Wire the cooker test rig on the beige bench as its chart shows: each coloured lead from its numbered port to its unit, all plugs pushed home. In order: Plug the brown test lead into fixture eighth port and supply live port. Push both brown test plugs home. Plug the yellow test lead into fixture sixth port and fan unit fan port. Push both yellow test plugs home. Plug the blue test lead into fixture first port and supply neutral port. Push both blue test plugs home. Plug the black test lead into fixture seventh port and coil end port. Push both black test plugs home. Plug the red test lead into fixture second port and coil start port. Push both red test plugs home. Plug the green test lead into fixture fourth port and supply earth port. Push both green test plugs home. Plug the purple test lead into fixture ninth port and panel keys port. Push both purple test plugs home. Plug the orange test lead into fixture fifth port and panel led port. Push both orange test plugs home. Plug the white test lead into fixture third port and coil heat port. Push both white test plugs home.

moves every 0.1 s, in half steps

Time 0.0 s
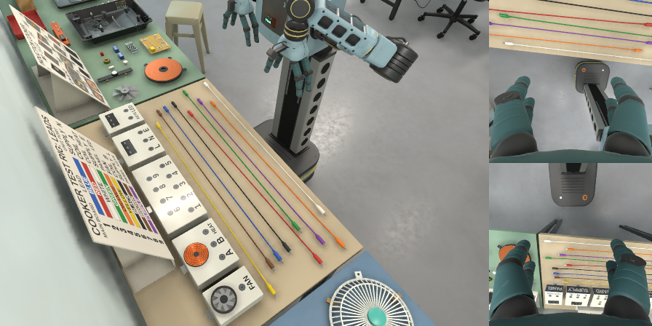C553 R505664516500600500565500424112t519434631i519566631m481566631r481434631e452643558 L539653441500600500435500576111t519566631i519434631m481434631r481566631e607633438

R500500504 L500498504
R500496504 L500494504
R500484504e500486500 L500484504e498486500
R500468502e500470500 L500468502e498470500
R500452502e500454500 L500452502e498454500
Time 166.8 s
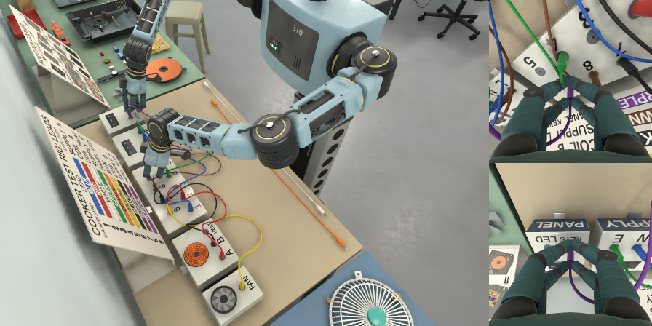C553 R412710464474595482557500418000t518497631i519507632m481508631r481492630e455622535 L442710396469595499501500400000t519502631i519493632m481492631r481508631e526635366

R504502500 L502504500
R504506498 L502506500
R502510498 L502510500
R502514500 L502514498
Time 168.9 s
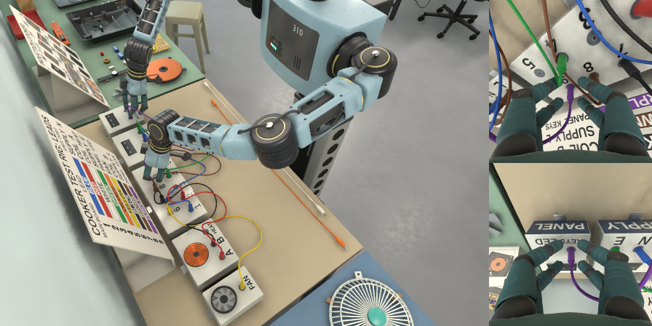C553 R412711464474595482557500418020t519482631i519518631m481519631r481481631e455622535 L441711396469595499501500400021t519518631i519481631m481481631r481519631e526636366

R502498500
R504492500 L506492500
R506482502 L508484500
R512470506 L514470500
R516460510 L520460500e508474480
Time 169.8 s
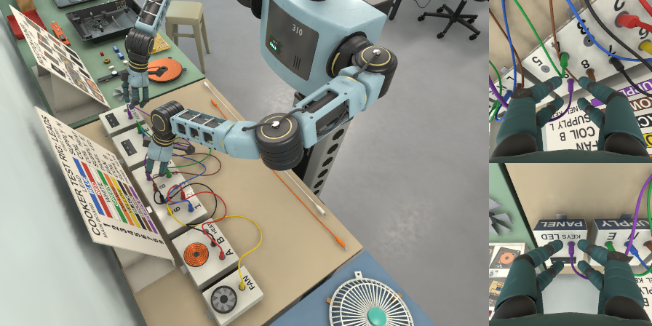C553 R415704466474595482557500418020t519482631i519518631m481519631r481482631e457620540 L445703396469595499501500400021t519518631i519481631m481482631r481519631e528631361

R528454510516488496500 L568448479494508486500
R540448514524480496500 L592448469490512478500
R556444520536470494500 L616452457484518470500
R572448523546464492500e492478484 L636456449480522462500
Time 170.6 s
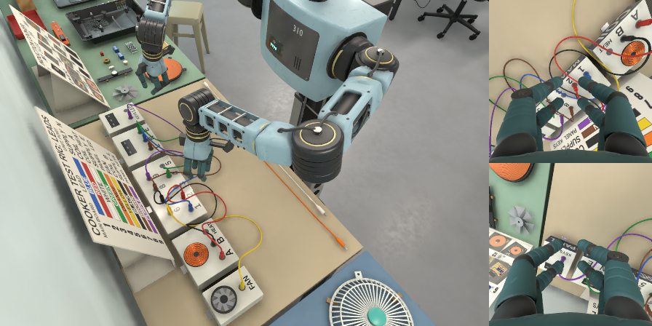C553 R434690473482597514581523446020t519482631i519518631m481519631r481482631e456615538 L482690382499599486478486403021t519518631i519481631m481482631r481519631e543619346

R600496527560454488500 L666492437476530448500e550472474
R600504527560454488500 L664498437476530448500
R598510527560454488500 L664504439476528448500
R596518525560454488500 L664510441476528448500
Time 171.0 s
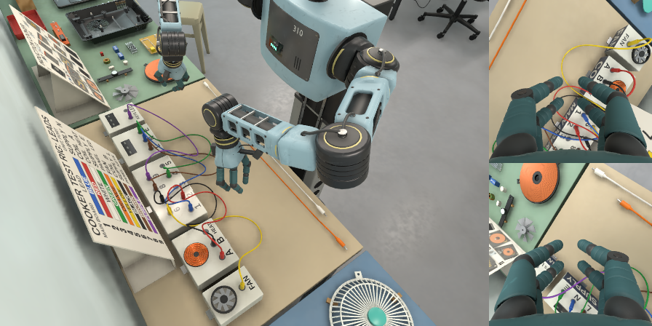C553 R449690478481590540592530476020t519482631i519518631m481519631r481482631e451614527 L508689372521594471458482411021t519518631i519481631m481482631r481519631e553615341

R596526525560454488500e465512380 L664516445474528448500
R594534523560454490500 L664522447474530450500
R592542523558454490500 L662530451476530450500
R588548523558456488500 L662536455476530450500
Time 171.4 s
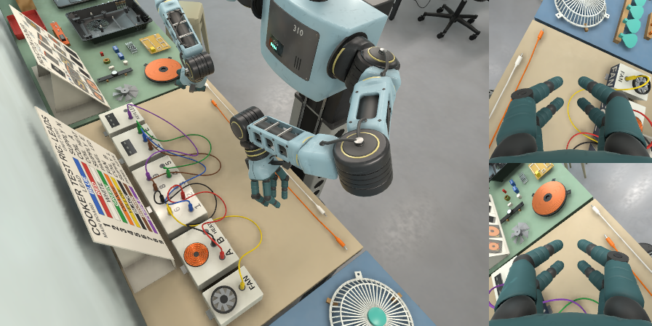C553 R463695482472574561596527510020t519482631i519518631m481519631r481482631e446618507 L534692363538581455440484421021t519518631i519481631m481482631r481519631e561616338

R584554523556456488500e511570356 L660544461476528450500
R580560521556456488500e527572350 L656552465476528450500
R572564521552458490500e539578364 L646560473476528454500
R562564520546462490500 L632564481478526458500
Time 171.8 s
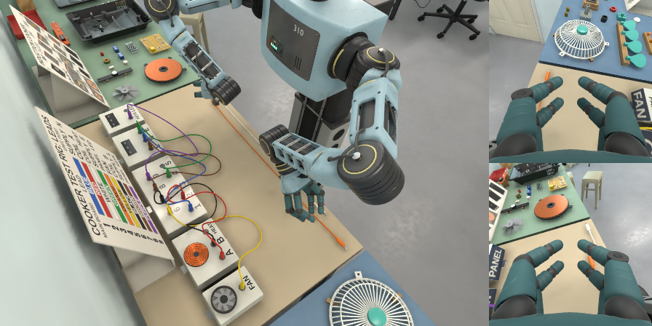C553 R476704486460555573591513540020t519482631i519518631m481519631r481482631e449629484 L559700356548562439426492433021t519518631i519481631m481482631r481519631e565622337

R550560518536470492500 L614566491484520466500
R542556518526478494500 L594566499488516474500e496576514
R532550516516486496500 L574562507e506570514
R526542514 L556556512e514560512
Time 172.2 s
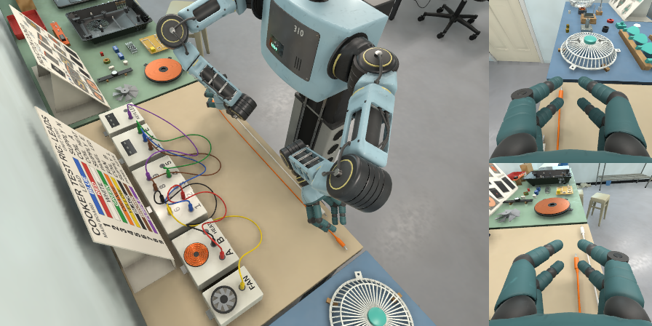C553 R483713489451543576584502554020t519482631i519518631m481519631r481482631e456642473 L575710355551549429419499441021t519518631i519481631m481482631r481519631e564634339

R518530510 L540544512e512544510
R512522508500500498500 L526532510
L514520506500500500500
hold
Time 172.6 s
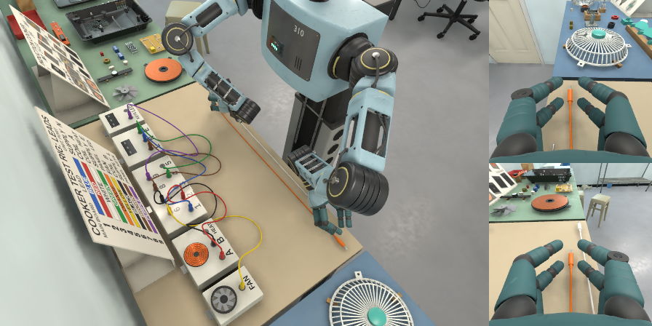C553 R485717490450542576584500555020t519482631i519518631m481519631r481482631e459646472 L580717356551548429419500442021t519518631i519481631m481482631r481519631e565640340

hold
hold
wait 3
R500502504 L498498504
R498502506
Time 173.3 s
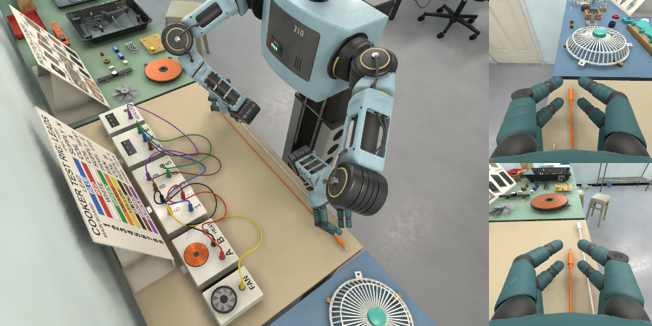C553 R485717490450542576584500555020t519482631i519518631m481519631r481482631e459646472 L580717357551548429419500442021t519518631i519481631m481482631r481519631e565640340

hold
hold
hold
hold
R502516498 L498516504
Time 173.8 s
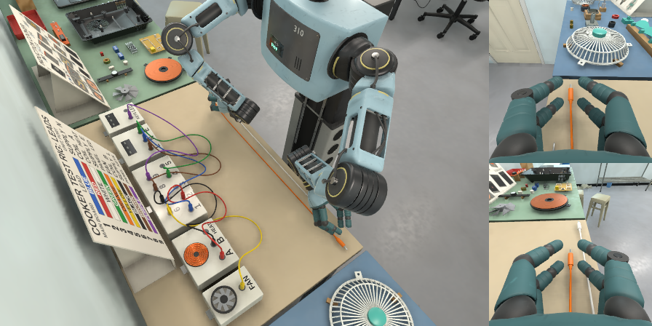C553 R485717490450542576584500555020t519482631i519518631m481519631r481482631e458646472 L580717357551548429419500442021t519518631i519481631m481482631r481519631e565640340

R504532496 L498532504
R502542498 L498540502
R500540504 L502540496
R494532512 L508530492
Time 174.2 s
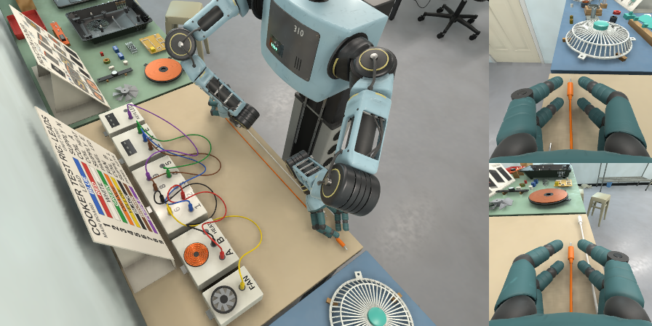C553 R485723490450542576584500555020t519482631i519518631m481519631r481482631e461649472 L580723356551548429419500442021t519518631i519481631m481482631r481519631e563644342

R492522518 L512520488
R488514522 L514512484
R488508524 L516508480e524494492
R486504524 L516504480e532496492
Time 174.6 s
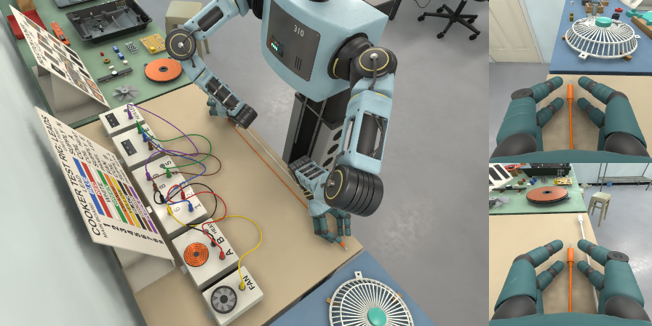C553 R483725493450542576584500555020t519482631i519518631m481518631r481482631e460650473 L582725353551548429419500442021t519518631i519481631m481482631r481518631e565644342

R486506524 L514502482e532496492
L510500488
Rm500501501
R496504508r500499501 Lm500499501r500500501
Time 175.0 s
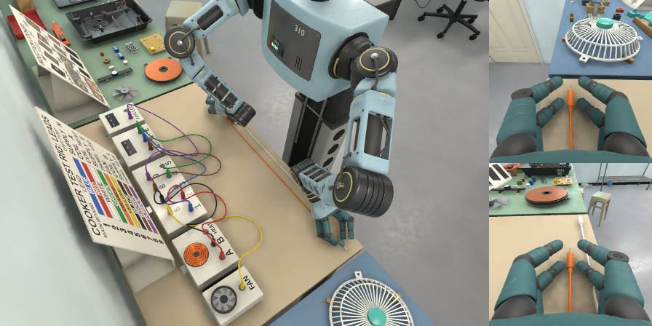C553 R482726495450542576584500555020t519482631i519518631m481517630r481482630e459649475 L583725351551548429419500442021t519518631i519481631m481482631r481518630e569643341

R496504508
hold
Rm500502501 Lr500501501
Rt500504500i500495500m500497501r500503501 Lt500495500i500505500m500504500r500495500
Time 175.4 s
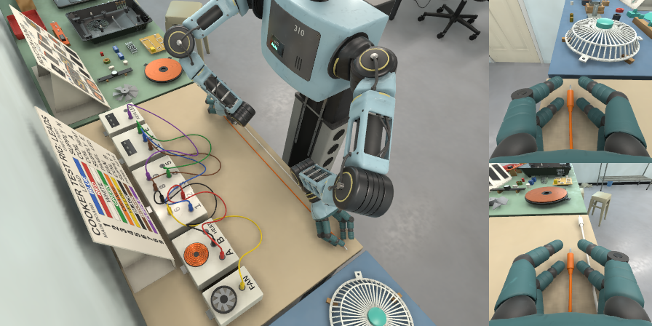C553 R482726495450542576584500555020t519482631i519518631m481517630r481483631e459649475 L583725351551548429419500442020t519518631i519482631m481482631r481517631e569643341

Rr500504501 Lm500505500
Rt500504500i500495499m500496500r500504500 Lt500495500i500505500m500505500r500495500
Rt500504500i500495500m500495500r500506500 Lt500495500i500505500m500505500r500494500
Rt500504501i500495500m500494500r500506500 Lt500495500i500505500m500505500r500494500
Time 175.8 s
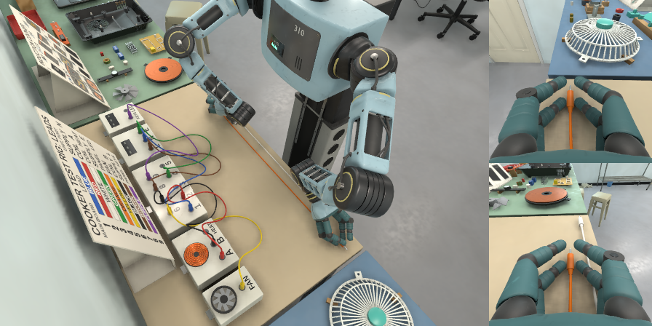C553 R482725495450542576584500555008t518487631i519512631m481515631r481485632e459649475 L583725351551548429419500442008t519512631i519488631m481486631r481514632e569643341

Rt500504500r500506499 Lt500495500i500505500m500506500r500494500
Rt500505500i500495500m500494499r500507499 Lt500495500i500505500m500503500r500493499
R500506504t500506500i500495500m500493499r500507499 L502502502t500495500i500505500m500501499r500498499
Rt500505500i500495500m500498499r500502499 Lt500498500i500503500m500503499r500496499
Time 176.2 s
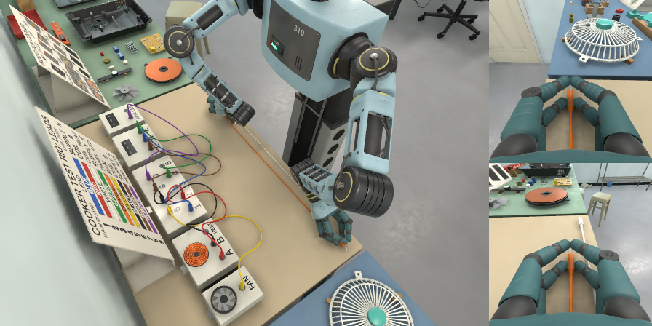C553 R482725495450542576584500555000t518493631i519507631m481513632r481488632e459649475 L583725351551548428419500442000t519506631i519492631m481488632r481513632e569643341

Rt500501499i500497499m500494498r500506498 Lt500498499i500504498m500508497r500491497
Rt500502498i500494497m500491497r500508497 Lt500497498i500506497m500510497r500489496
Rm500491497r500509497
Rt500505498i500493497m500489497r500510497
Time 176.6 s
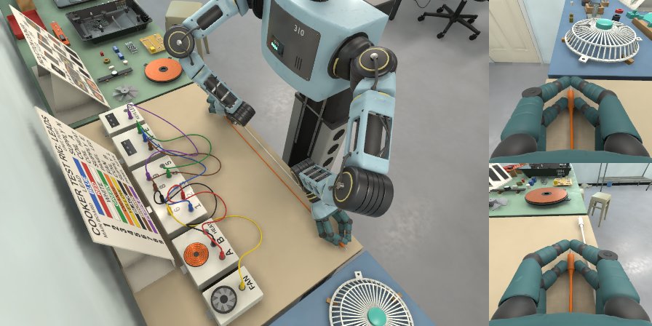C553 R482725495450542576584500555000t518493631i519505631m481513632r481488632e459649475 L583725351551548428419499442000t519506631i519493631m481489632r481513632e569643341

R500500502 L500496502
R500494500 L500490504
R502482500 L498480504
R502472500 L498468506r500490496
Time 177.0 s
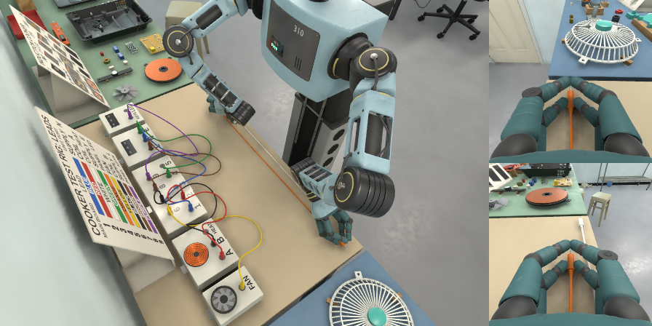C553 R482724495450542576584500555000t518493631i519506631m481512632r481489632e459649475 L583724351551548429419500442000t519506631i519493631m481489632r481512632e569643340

R504462500r500510496 L498462506
R504460500 L500460504
R502464500 L500462504
R502470500 L500468504e516486494
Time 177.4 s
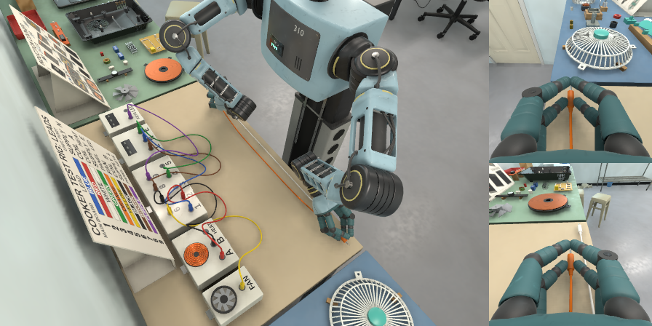C553 R482718495450543576584500555000t518493631i519506631m481512632r481489632e457645475 L583718352551549429419500442000t519506631i519493631m481489632r481512632e571639339

R502480500
hold
R500496502 L500496502
hold
hold
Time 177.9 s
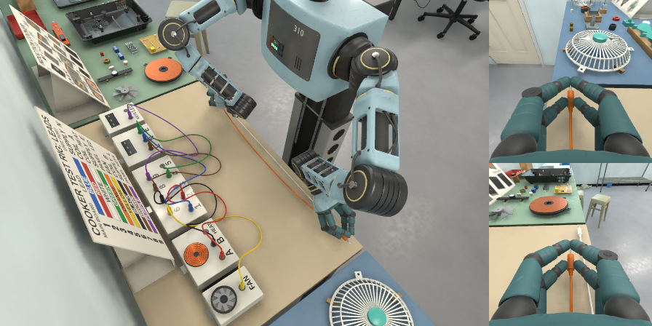C553 R482716494450542576584500555000t518493631i519506631m481512632r481489632e456644476 L583716352551548429419500442000t519506631i519493631m481489632r481512632e573638338

hold
R498496500 L496492498
R496490498 L492482496
R490480494498502500500 L482468492
R484470492 L470454490500498502500
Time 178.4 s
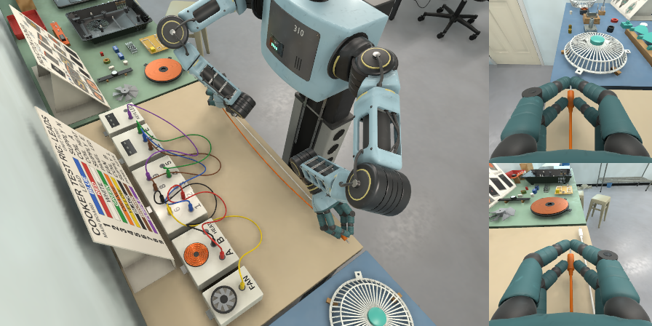C553 R481714494451543576584500554000t518493631i519506631m481512632r481489632e455642476 L581713351551548429419500442000t519506631i519493631m481489632r481512632e573636338

R478460490492506502500 L452440490502496508500
R470450488484510504500 L436428494504492516500
R460440486472518506500 L414418503506486526500
R450432484462524508500e461398570 L394414513510480536500
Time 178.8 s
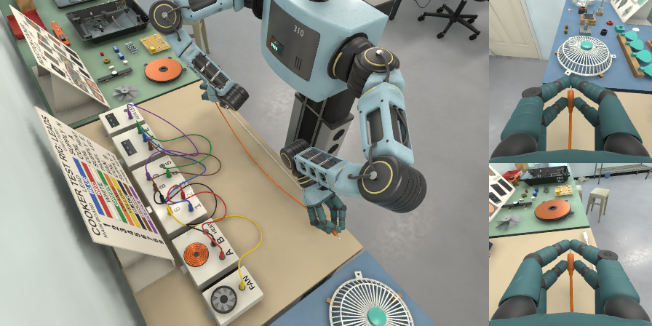C553 R476706491455549574587507548000t518493631i519506631m481512632r481489632e451634480 L570702350550555433422494437000t519506631i519493631m481489632r481512632e577628336

R442428484454530510500 L378414525512474544500
R436426484448534510500 L368420539514470550500
R430428487444536512500 L366430553516468554500e462460500
R426432487442538512500 L366440565516468556500
